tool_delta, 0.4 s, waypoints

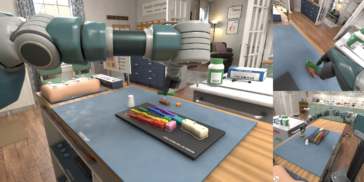R 151 283 860, -22 97 11, 43 0 90, 2, tips 15 34 124, 16 56 125, 6 45 63, -11 43 56, -22 41 51. Base. Camera 362, -1 30 95, 100 4 0

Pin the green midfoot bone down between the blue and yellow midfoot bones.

R551465512513501448499t502513496i502487495m500500500r500500500l500500500
